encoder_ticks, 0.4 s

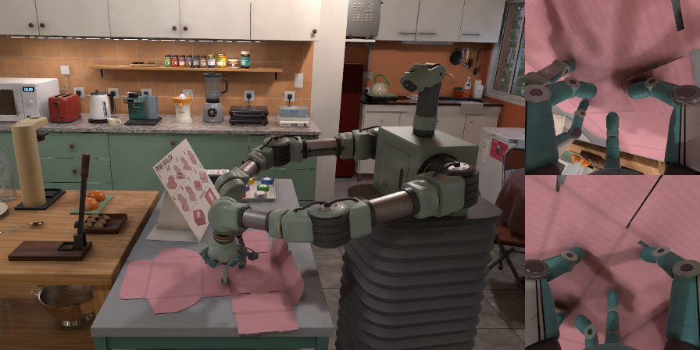R joints 86 14 -99 68 -118 95 26, 586 -67 17, -1 0 -100, -100 0 1, 82, tips 0 -49 147, 42 24 146, -43 25 146. L joints 82 15 -90 58 -101 82 103, 619 27 30, -1 -39 -92, 3 92 -39, 44, tips 0 30 133, 26 -15 133, -26 -15 132. Torso joints 391. Base. Camera 719 1150 693, -18 -93 -31, -98 18 2
3028,2202,923,2822,700,3133,2344,82,0,-49,147,42,24,146,-43,25,146,2976,2224,1026,2711,894,2982,3223,44,0,30,133,26,-15,133,-26,-15,132,391,0,0,2048

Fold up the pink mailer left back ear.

3017,2203,921,2825,693,3120,2350,79,0,-48,147,38,21,147,-42,28,148,3018,2299,1026,2750,913,3032,3175,44,0,30,133,26,-15,133,-25,-15,132,391,0,0,2048
